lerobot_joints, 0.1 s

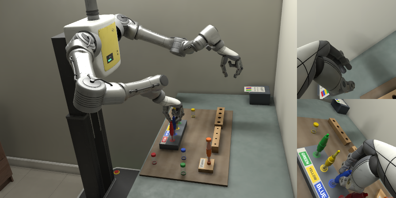R joints 46 69 -64 124 -137 50 -134, 487 -190 118, 2 1 -100, 86 50 3, 6, tips 16 36 134, 26 57 135, 6 60 134, -11 46 60. L joints 58 26 -46 94 30 -91 59, 739 61 259, 0 0 -100, -100 0 0, 28, tips 15 -29 134, 26 -72 136, 7 -73 135, -11 -44 71. Torso joints 851. Camera 770 -1354 793, -29 86 -42, 95 28 -10
{"right_j1.pos": 45.8, "right_j2.pos": 69.2, "right_j3.pos": -63.6, "right_j4.pos": 124.1, "right_j5.pos": -136.8, "right_j6.pos": 49.8, "right_j7.pos": -134.0, "right_grip.pos": 6, "right_thumb_x.pos": 16.2, "right_thumb_y.pos": 36.1, "right_thumb_z.pos": 133.6, "right_index_x.pos": 26.2, "right_index_y.pos": 56.8, "right_index_z.pos": 135.0, "right_middle_x.pos": 5.9, "right_middle_y.pos": 60.2, "right_middle_z.pos": 134.3, "right_ring_x.pos": -10.8, "right_ring_y.pos": 46.1, "right_ring_z.pos": 60.4, "left_j1.pos": 58.4, "left_j2.pos": 25.6, "left_j3.pos": -46.3, "left_j4.pos": 94.1, "left_j5.pos": 29.6, "left_j6.pos": -91.3, "left_j7.pos": 59.2, "left_grip.pos": 27, "left_thumb_x.pos": 15.0, "left_thumb_y.pos": -28.7, "left_thumb_z.pos": 134.2, "left_index_x.pos": 25.5, "left_index_y.pos": -72.3, "left_index_z.pos": 135.8, "left_middle_x.pos": 6.7, "left_middle_y.pos": -72.9, "left_middle_z.pos": 135.5, "left_ring_x.pos": -10.5, "left_ring_y.pos": -43.7, "left_ring_z.pos": 70.9, "t1.pos": 851.1}

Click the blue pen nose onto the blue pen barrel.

{"right_j1.pos": 45.1, "right_j2.pos": 68.6, "right_j3.pos": -64.0, "right_j4.pos": 123.2, "right_j5.pos": -137.7, "right_j6.pos": 49.3, "right_j7.pos": -134.1, "right_grip.pos": 0, "right_thumb_x.pos": 15.0, "right_thumb_y.pos": 54.3, "right_thumb_z.pos": 127.1, "right_index_x.pos": 23.8, "right_index_y.pos": 47.0, "right_index_z.pos": 131.5, "right_middle_x.pos": 5.7, "right_middle_y.pos": 51.8, "right_middle_z.pos": 130.6, "right_ring_x.pos": -10.8, "right_ring_y.pos": 46.2, "right_ring_z.pos": 60.4, "left_j1.pos": 58.5, "left_j2.pos": 25.5, "left_j3.pos": -46.3, "left_j4.pos": 93.7, "left_j5.pos": 29.7, "left_j6.pos": -91.2, "left_j7.pos": 59.1, "left_grip.pos": 27, "left_thumb_x.pos": 15.1, "left_thumb_y.pos": -28.4, "left_thumb_z.pos": 134.2, "left_index_x.pos": 25.5, "left_index_y.pos": -72.2, "left_index_z.pos": 135.8, "left_middle_x.pos": 6.7, "left_middle_y.pos": -72.1, "left_middle_z.pos": 134.9, "left_ring_x.pos": -10.6, "left_ring_y.pos": -43.8, "left_ring_z.pos": 70.6, "t1.pos": 850.5}
